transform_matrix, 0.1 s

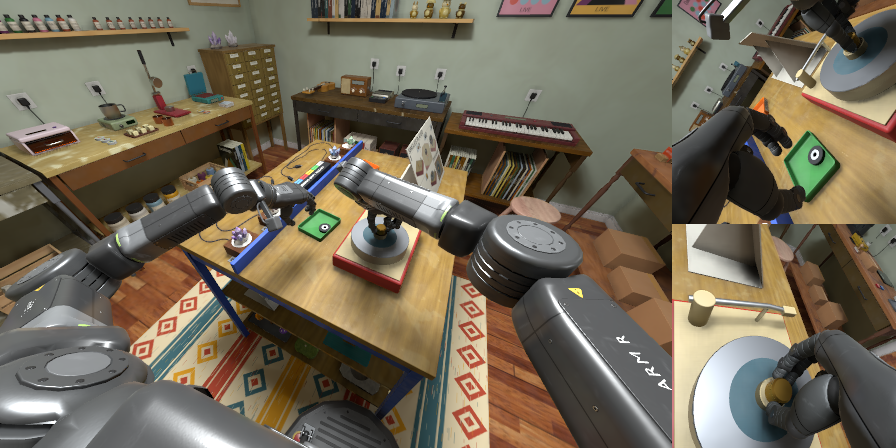R 544 71 130, 1 0 -100, 68 -73 0, 25, tips 15 26 124, 24 65 125, 6 66 125, -10 40 64, -21 39 58. L 477 293 163, 31 5 -95, -83 50 -25, 44, tips 15 -17 124, 24 -77 125, 6 -76 125, -10 -40 66, -21 -39 60. Base. Camera 58 33 578, 69 25 -68, 34 -94 0
right matrix: 0.730 0.683 0.006 0.544 0.683 -0.730 0.001 0.071 0.005 0.003 -1.000 0.130; gripper: 0.025; thumb: 0.015 0.026 0.124; index: 0.024 0.065 0.125; middle: 0.006 0.066 0.125; ring: -0.010 0.040 0.064; little: -0.021 0.039 0.058
left matrix: -0.462 -0.831 0.309 0.477 -0.866 0.498 0.046 0.293 -0.192 -0.247 -0.950 0.163; gripper: 0.044; thumb: 0.015 -0.017 0.124; index: 0.024 -0.077 0.125; middle: 0.006 -0.076 0.125; ring: -0.010 -0.040 0.066; little: -0.021 -0.039 0.060
base: 0.000 0.000 0.000

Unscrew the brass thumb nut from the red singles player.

right matrix: 0.729 0.685 0.002 0.543 0.685 -0.729 0.002 0.071 0.003 0.000 -1.000 0.129; gripper: 0.021; thumb: 0.015 0.028 0.125; middle: 0.006 0.064 0.125; ring: -0.010 0.041 0.066; little: -0.021 0.039 0.060
left matrix: -0.462 -0.831 0.310 0.477 -0.866 0.498 0.047 0.292 -0.193 -0.246 -0.950 0.163; index: 0.024 -0.076 0.125
